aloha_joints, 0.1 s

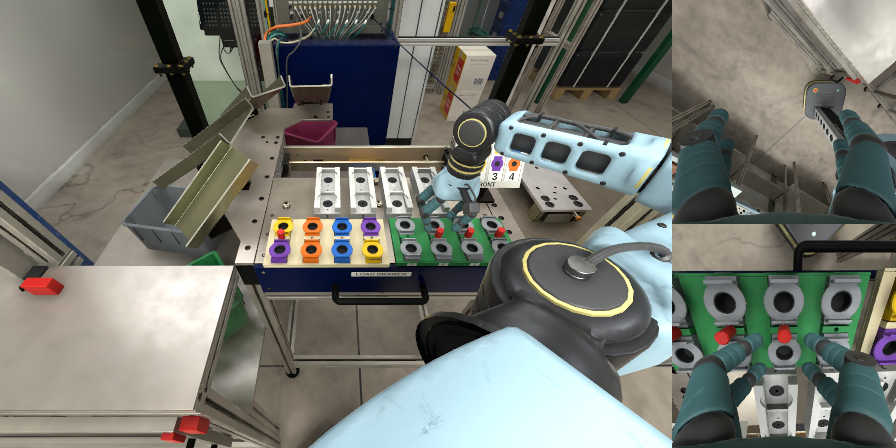R joints 81 120 -88 122 92 -82 -46, 269 -500 53, 2 2 -100, 67 75 3, 42, tips 19 -29 131, 19 29 131, -19 29 131, -19 -28 131. L joints 7 145 2 69 -39 115 -102, 327 464 448, 0 0 -100, 0 -100 0, 112, tips 19 66 131, 19 -66 131, -19 -66 131, -19 66 131. Torso joints 706. Base. Head -42 48. Camera 110 -53 504, 50 -45 -74, -67 -74 0
[0.127, 2.528, 0.028, 1.205, -0.676, 2.008, -1.776, 1.00, 0.019, 0.066, 0.131, 0.019, -0.066, 0.131, -0.019, -0.066, 0.131, -0.019, 0.066, 0.131, 1.416, 2.086, -1.539, 2.126, 1.604, -1.423, -0.804, 0.37, 0.019, -0.029, 0.131, 0.019, 0.029, 0.131, -0.019, 0.029, 0.131, -0.019, -0.028, 0.131, 0.706, 0.000, 0.000, 0.000, -0.732, 0.839]

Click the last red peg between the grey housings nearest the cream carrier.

[0.127, 2.528, 0.028, 1.205, -0.676, 2.008, -1.776, 1.00, 0.019, 0.066, 0.131, 0.019, -0.066, 0.131, -0.019, -0.066, 0.131, -0.019, 0.066, 0.131, 1.448, 2.084, -1.475, 2.130, 1.640, -1.511, -0.795, 0.40, 0.019, -0.030, 0.131, 0.019, 0.030, 0.132, -0.019, 0.030, 0.131, -0.019, -0.030, 0.131, 0.706, 0.000, 0.000, 0.000, -0.730, 0.838]
